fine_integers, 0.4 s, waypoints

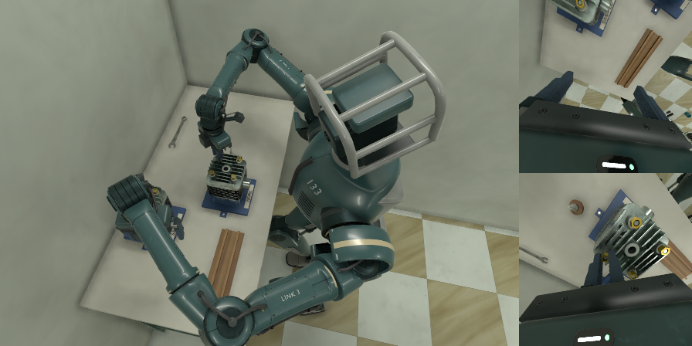R 380 -176 196, 0 0 -100, -61 80 0, 13. L 510 132 277, 1 0 -100, -100 1 -1, 110. Base. Camera 271 432 1016, -3 -54 -84, -100 3 1
37951,-17612,19635,10025,-29720,-1,1263,51049,13200,27682,-22062,22336,-78,11000,0,0,0

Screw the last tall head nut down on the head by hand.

37938,-17613,19653,5230,-30923,-8,848,51026,13214,27699,-22063,22334,-82,11000,2,17,-2
